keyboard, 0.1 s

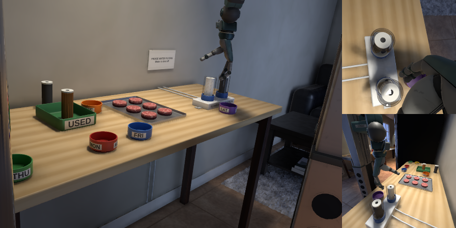R 201 187 1332, -61 79 6, 79 61 1, 96, tips 15 -13 123, 21 106 124, 4 106 125. Camera 361, 3 30 95, 99 -11 0

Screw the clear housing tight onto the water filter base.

> d1 r10 s5 i4 q5
